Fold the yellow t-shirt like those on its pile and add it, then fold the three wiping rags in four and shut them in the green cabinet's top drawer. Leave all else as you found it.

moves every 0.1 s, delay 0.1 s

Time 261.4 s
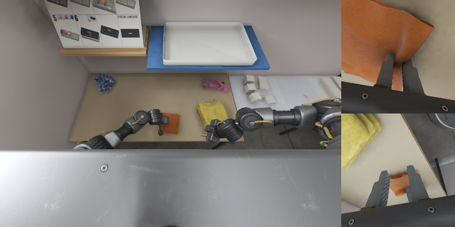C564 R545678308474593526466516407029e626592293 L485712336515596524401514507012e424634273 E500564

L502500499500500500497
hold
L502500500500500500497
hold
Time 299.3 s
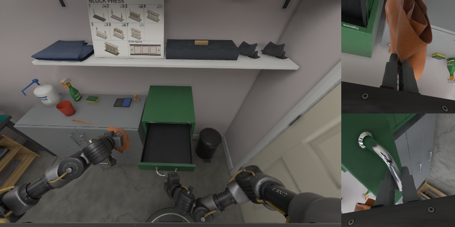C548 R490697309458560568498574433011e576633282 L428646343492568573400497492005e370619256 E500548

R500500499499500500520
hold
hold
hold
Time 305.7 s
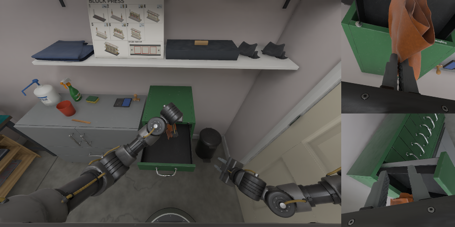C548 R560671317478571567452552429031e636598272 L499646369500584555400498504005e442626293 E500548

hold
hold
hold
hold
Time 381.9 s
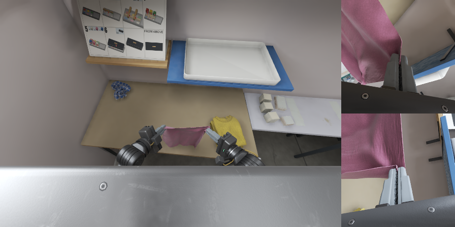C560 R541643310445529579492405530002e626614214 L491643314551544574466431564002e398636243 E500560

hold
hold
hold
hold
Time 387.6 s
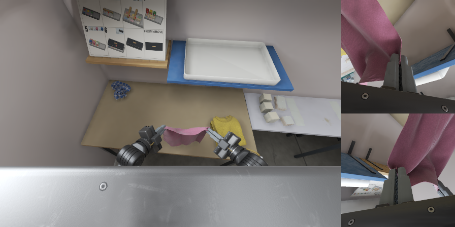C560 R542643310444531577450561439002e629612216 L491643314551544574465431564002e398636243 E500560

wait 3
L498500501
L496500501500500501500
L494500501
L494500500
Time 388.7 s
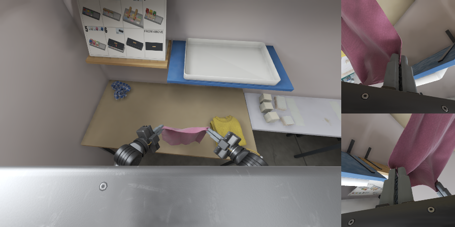C560 R542643310444531577450561439002e629612216 L487643314550544574466431564002e394634244 E500560

hold
hold
hold
hold
hold
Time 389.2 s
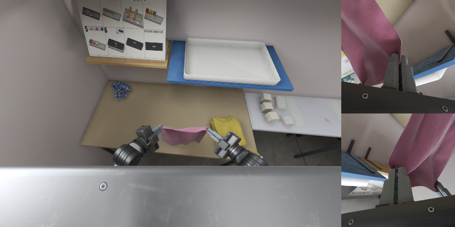C560 R542643310444531577450561439002e629612216 L487642314550544574466431564002e394634244 E500560

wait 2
R501506507499500495500 L500507507499501504500
R502512514497500491500 L501513515498501507500
R502517520496499488500 L501518521497501510500
R502518521496499488500 L501518522497501511500
R502518521496499488500 L500518521497501511500
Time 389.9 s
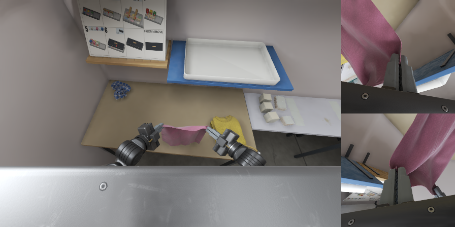C560 R543646314447538576455564437002e628614221 L488646319548549573471430565002e395634249 E500560

R502517519496500488500 L500517519497501510500
R502516520496500491500 L501516519497501509500
R501514520497500494500 L501515520498500508500e505497525
R502514522497501496500 L501514522498500507500
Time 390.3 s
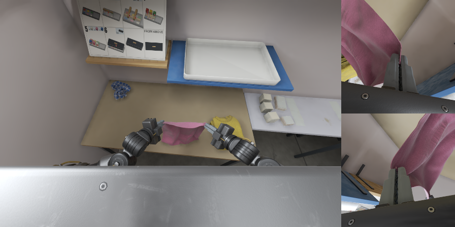C560 R543653322453549574465566434002e626618229 L488653326541557571481429568002e398634257 E500560

R502514521497501496500 L502513522498499507500
R502513521497501497500 L502513521498499507500
R502513521497501497500 L503513520499499506500
R502512521497501497500 L501513520499500506500
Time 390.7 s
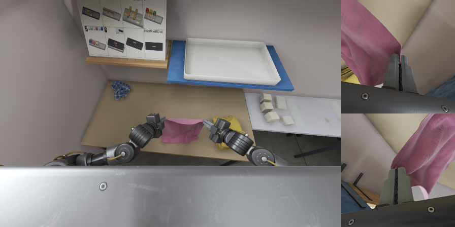C560 R544659330457554572468565431002e623621238 L488659335534563570488430570002e402632266 E500560

R501513521497501496500 L502513521499500506500
R501513521497501496500 L501513521499500507500
R501514521497501497500 L502513521499499507500
R502514519497500497500 L501514519498499505500
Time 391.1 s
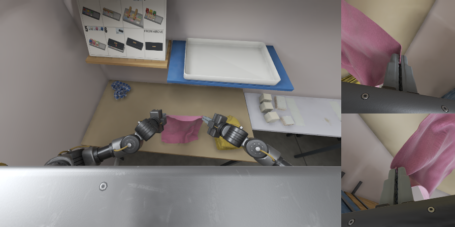C560 R544663338460558571470564430002e621622244 L489663342530566569493430571002e405632270 E500560

R503515518497500497500 L502515518497498504500
R502516517497499497500 L501517516497498503500
R501517516497499497500 L502517516497498503500
R501517517497499497500 L501517517497498503500
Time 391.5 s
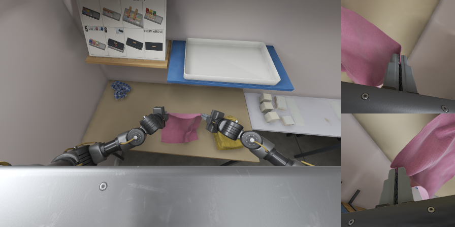C560 R545669345462562568472563427002e618624251 L490669349524570568495431573002e410633273 E500560

R501517517497500496500 L501517517497498503500
R501517517497500496500 L501516517498497503500
R502517517497500496500 L501517517498497503500
R502517516496499497500 L502516517497498503500
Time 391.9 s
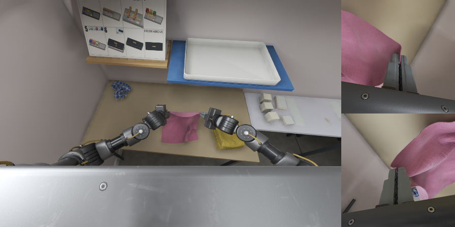C560 R546675351465567566476561425002e614625257 L490675356519573566496434575002e416633275 E500560

R502517517496499497500 L501517517497498504500
R502518516495499497500 L502517516496500504500
R501518516494499497500 L501518516495501505500
R501517516493499496500 L501518515494502505500
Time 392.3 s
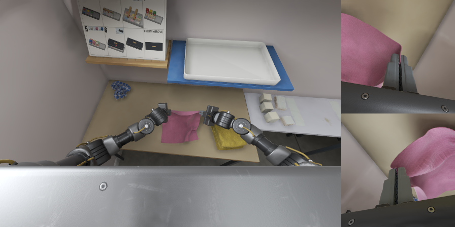C560 R546682357467571562479558421002e610626264 L491682362514576564497436577002e422632279 E500560

R501518515493499496500 L501519515494502505500
R501518515493499496500 L501518515494502505500
R501517514493499497500 L501517514494501504500
R501511510 L501511509496501503500
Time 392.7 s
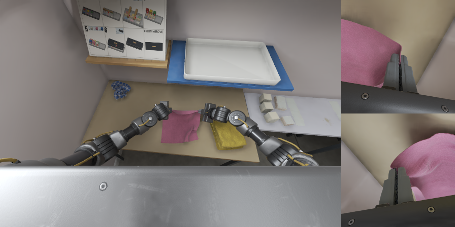C560 R547690364470579554483551416002e604625275 L491690369510582556503443582002e432630285 E500560

R501505504498500499500
L500500500
hold
hold
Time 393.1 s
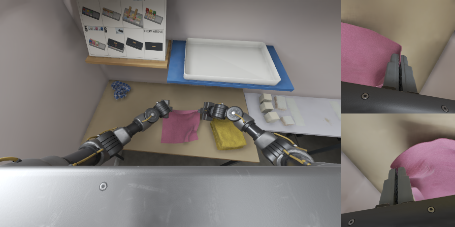C560 R547692366471581552484549414002e602624277 L491692370509584554505445584002e433629286 E500560

R500500500
hold
R500501500
hold
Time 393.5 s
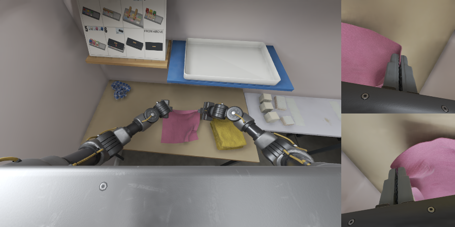C560 R547692366471581552484549414002e602625277 L491692370509584554505445584002e433629286 E500560

R500500500
hold
hold
R499492492501500500500 L499493492
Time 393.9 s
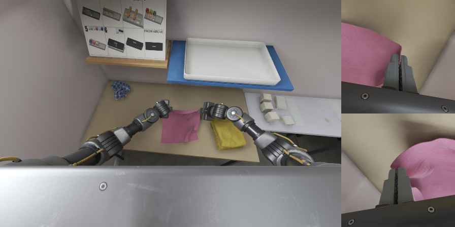C560 R547692366471581552484549414002e602625277 L491692370509583554504445584002e433629286 E500560

R499485484502500501500 L498485484500500499500
R499480478503500502500 L497479478501500498500
R498479477504499503500 L497478478
R498479478504499503500 L497480478501500499500
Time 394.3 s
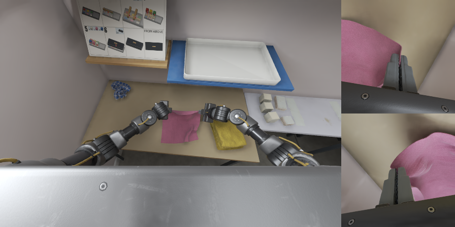C560 R547686360469578554483552416002e608625271 L491685364511583555503444583002e428632282 E500560

R498480479504499502500 L497480480501500499500
R498480480504500502500 L497481479501501498500
R498480480504500502500 L497480479
R498479479504500503500 L497480479501500499500
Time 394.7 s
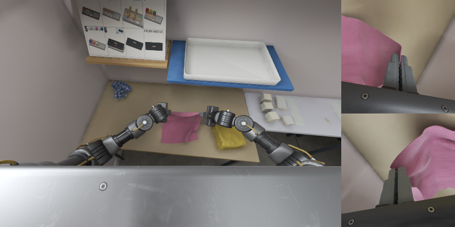C560 R546679352467575557482555418002e612624265 L489679357512582556503443582002e423633278 E500560

R499479478504500502500 L497479479502500499500
R498480479503500502500 L498480480502500497500
R498481481502499502500 L498481481501501496500
R498482481502499503500 L498482480500501495500
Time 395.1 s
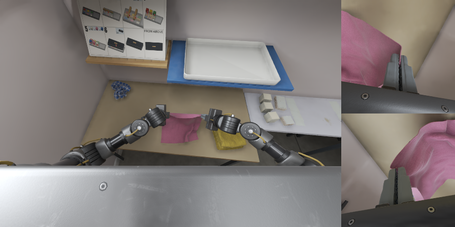C560 R545671345465571561481558421002e617623258 L489671349515580558501441581002e416633275 E500560

R498482480502500503500 L498482480501501495500
R498481480503500503500 L498481480501500495500
R498481480 L498481480501500495500
R499481481502500502500 L498482481501501494500
